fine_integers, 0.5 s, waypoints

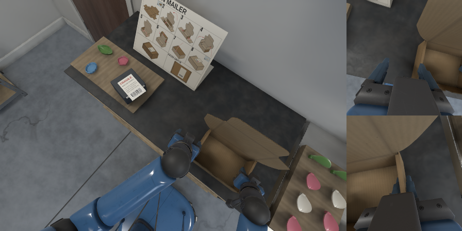R 504 -133 26, 56 2 -83, 3 -100 0, 13. L 451 143 112, 51 4 -86, 9 -100 0, 80. Base. Camera 308 146 726, 28 16 -95, 61 -79 5
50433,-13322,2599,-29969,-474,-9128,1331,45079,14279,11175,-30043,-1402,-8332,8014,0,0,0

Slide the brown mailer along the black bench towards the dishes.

49863,-12281,2464,-29910,-430,-9253,388,46246,26114,11960,-30001,-3321,-7117,8014,1,4,0
